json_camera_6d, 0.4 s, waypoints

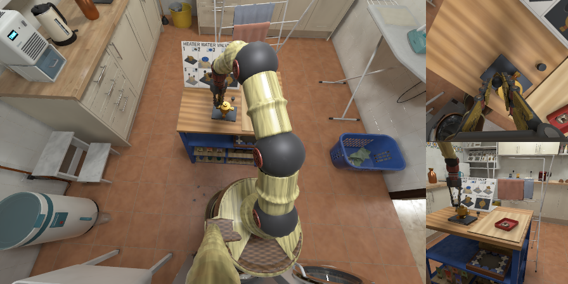R 32 -256 1031, 0 40 92, 80 -55 25, 25. Camera 956, 0 -40 -91
{"arm": {"position": [0.032, -0.256, 1.031], "rotation": [-0.601, -0.732, 0.319, 0.799, -0.549, 0.246], "gripper": 0.025}}

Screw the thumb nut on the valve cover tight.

{"arm": {"position": [0.032, -0.255, 1.030], "rotation": [-0.768, -0.588, 0.252, 0.640, -0.703, 0.309], "gripper": 0.035}}
